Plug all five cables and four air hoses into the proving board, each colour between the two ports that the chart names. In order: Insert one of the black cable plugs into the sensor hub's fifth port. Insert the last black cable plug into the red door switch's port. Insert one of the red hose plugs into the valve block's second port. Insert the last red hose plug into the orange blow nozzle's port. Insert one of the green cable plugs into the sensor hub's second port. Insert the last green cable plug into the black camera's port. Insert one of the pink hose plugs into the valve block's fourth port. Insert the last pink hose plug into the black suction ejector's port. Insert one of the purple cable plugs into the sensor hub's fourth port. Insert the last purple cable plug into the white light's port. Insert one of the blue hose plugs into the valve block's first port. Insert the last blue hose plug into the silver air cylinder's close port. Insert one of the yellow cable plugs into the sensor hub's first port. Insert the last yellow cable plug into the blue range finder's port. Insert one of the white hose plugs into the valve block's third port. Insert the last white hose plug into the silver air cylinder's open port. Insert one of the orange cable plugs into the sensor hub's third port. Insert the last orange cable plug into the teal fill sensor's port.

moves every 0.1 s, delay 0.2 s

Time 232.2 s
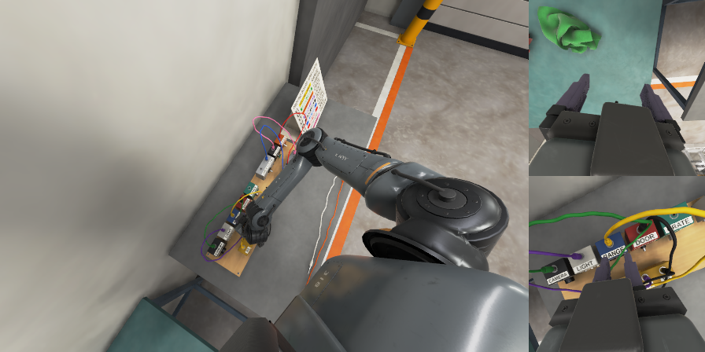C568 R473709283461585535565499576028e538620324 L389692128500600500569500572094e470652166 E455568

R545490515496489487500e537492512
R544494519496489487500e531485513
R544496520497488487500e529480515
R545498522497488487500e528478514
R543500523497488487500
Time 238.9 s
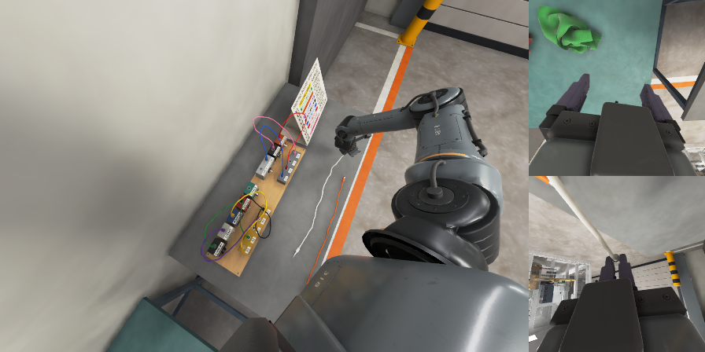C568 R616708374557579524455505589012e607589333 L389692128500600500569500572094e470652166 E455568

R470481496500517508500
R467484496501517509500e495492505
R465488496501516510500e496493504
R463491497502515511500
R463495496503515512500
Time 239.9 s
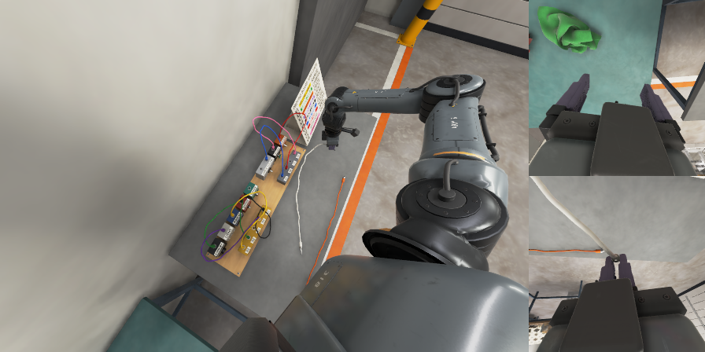C568 R580694369527596501515495599012e607582334 L389692128500600500569500572094e470652166 E455568

R463504499506509516500
R464506499506508517500
R466508499506507517500
R467510499507506518500
R469512500507505518500
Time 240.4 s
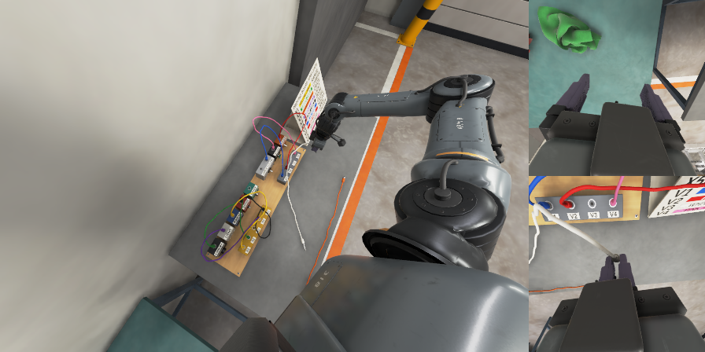C568 R559696368499600509534492594012e610581333 L389692128500600500569500572094e470652166 E455568

R472514499506504518500
R475517500506503519500
R479520500506502518500
R483527499505501516500
R488532500504500513500
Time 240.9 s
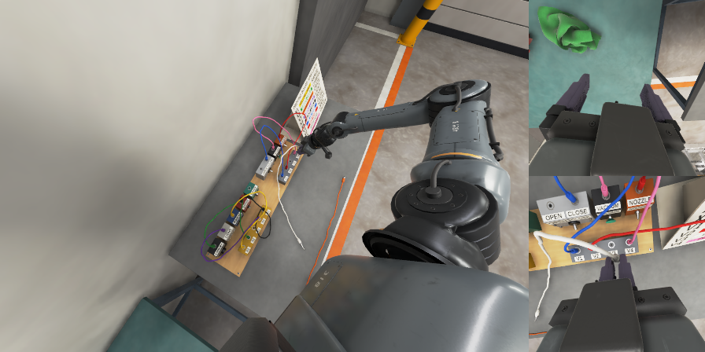C568 R541704368464590522546497589012e611586331 L389692128500600500569500572094e470652166 E455568

R494528500502500507500
R499519500501500502500
R501510500e494505502
hold
hold
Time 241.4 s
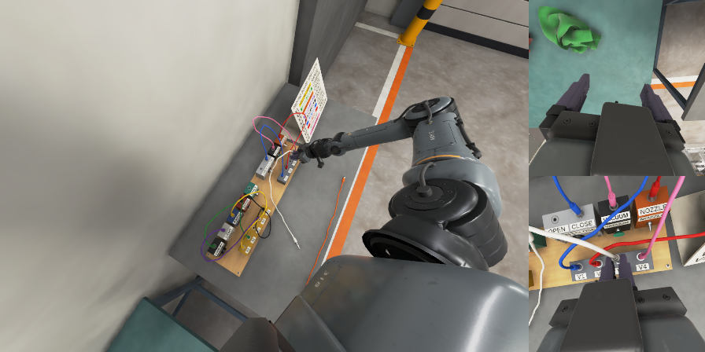C568 R537718368450583526547500588012e606596331 L389692128500600500569500572094e470652166 E455568

R501501500500500500500
hold
hold
hold
R500501500
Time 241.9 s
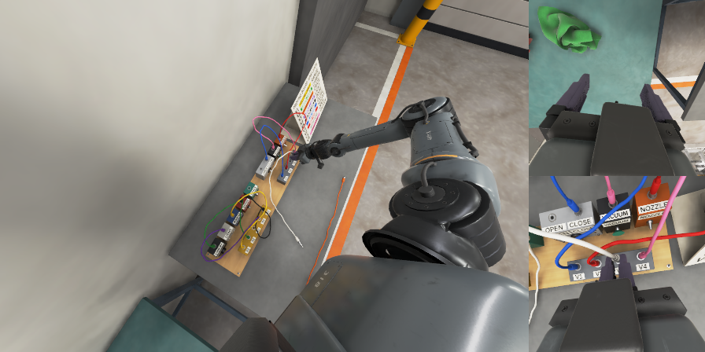C568 R537718368450583526547500588012e606595331 L389692128500600500569500572094e470652166 E455568

R500506500
R500511500501500501500
R499510499
R500507500
R500506500
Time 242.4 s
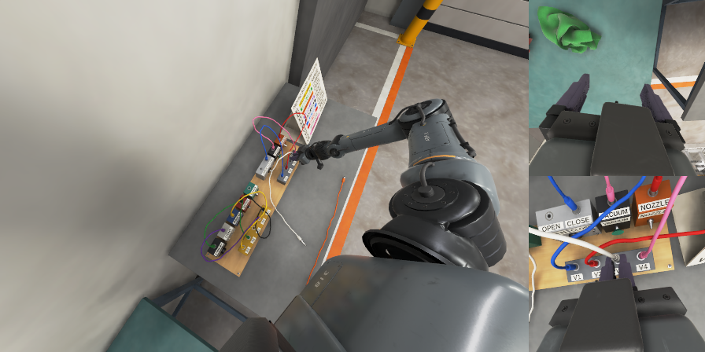C568 R537721368449582527547500588012e605598330 L389692128500600500569500572094e470652166 E455568

R501506500
R500504500
hold
hold
hold
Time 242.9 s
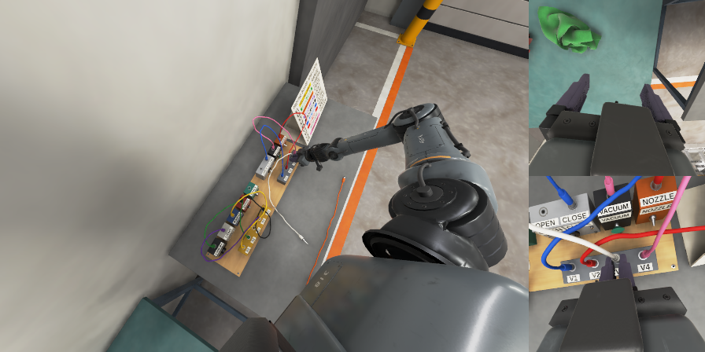C568 R537724368449582527547500588012e603600330 L389692128500600500569500572094e470652166 E455568

R500501500
R501506500
R501511499499500500500
R501514497499500499500
R502516495499500497500
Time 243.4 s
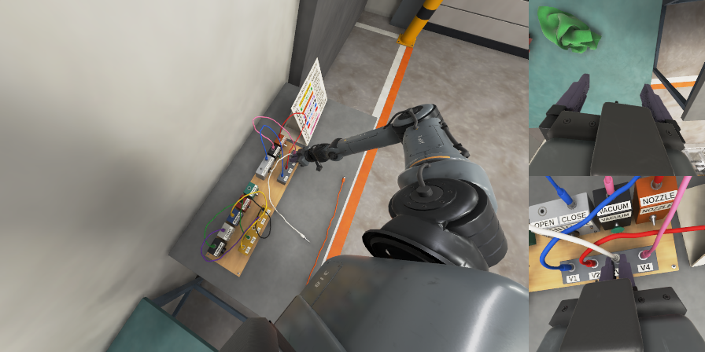C568 R537725368449582527547500588012e603601330 L389692128500600500569500572094e470652166 E455568

R503518494498500497500
R503520494
R503514494
R503512494
R502506497499500498500
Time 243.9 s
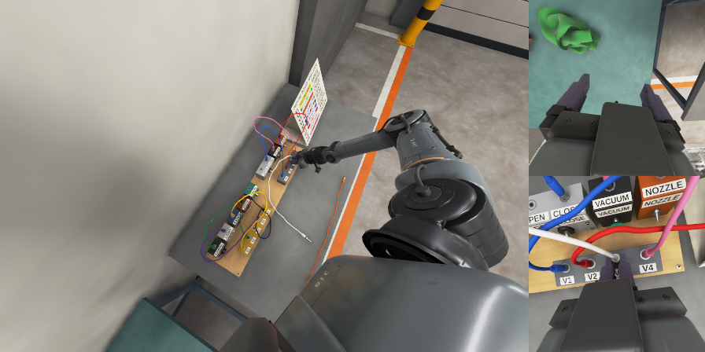C568 R537729368449582527547500588012e601605329 L389692128500600500569500572094e470652166 E455568

R500501500500500500500
R500499501
R500499501500500500500
hold
hold
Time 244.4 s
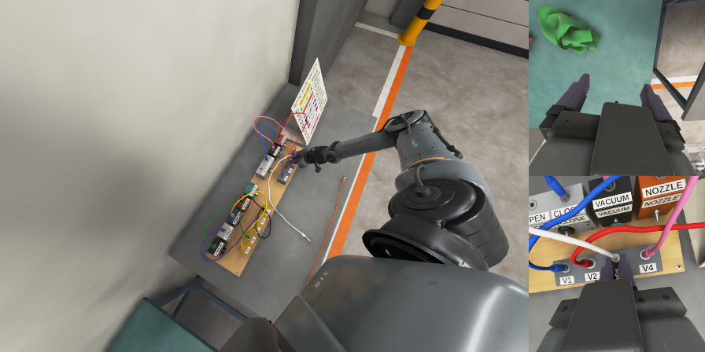C568 R539724362449582528548500588012e603600323 L389687124500600500570500571094e470647161 E455568

hold
R500500501
R500501500500500500516
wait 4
R500501500
R501499499
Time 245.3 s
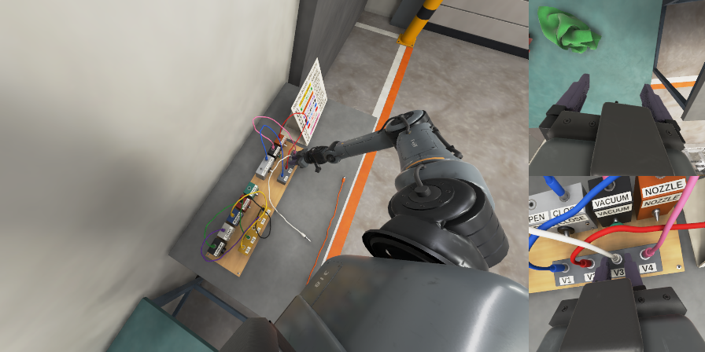C568 R537729368449582527547500588028e601605329 L389692128500600500569500572094e470652166 E455568

R506489497
R512478493
R519468486498500499500
R521464478496500498500
R518467473491501496500
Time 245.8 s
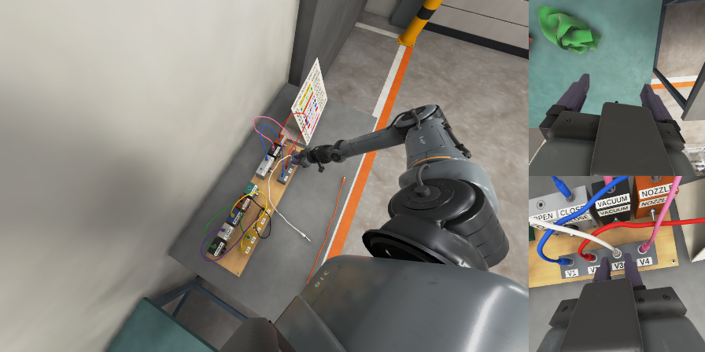C568 R542721364450582526547501588028e608596329 L389692128500600500569500572094e470652166 E455568

R513474468486501494500
R509479466484500492500
R507483464484500490500
R503486462484499490500
R501489460484499490500
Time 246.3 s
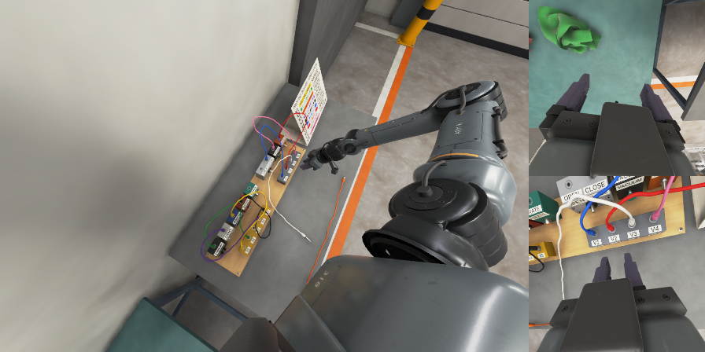C568 R549706347462592506549515586028e617580328 L389692128500600500569500572094e470652166 E455568

R499492459485499488500
R497494458486498487500
R494496458486498487500
R494498457487498487500
R493499457488497486500e475521512
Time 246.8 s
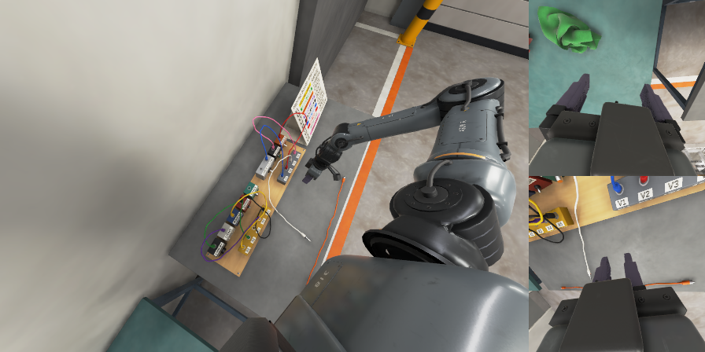C568 R549701324483596480552526582028e613582330 L389692128500600500569500572094e470652166 E455568

R493500457488497485500
R492501459490498485500
R493503459491498484500
R494506460491497483500
R493508462492497483500
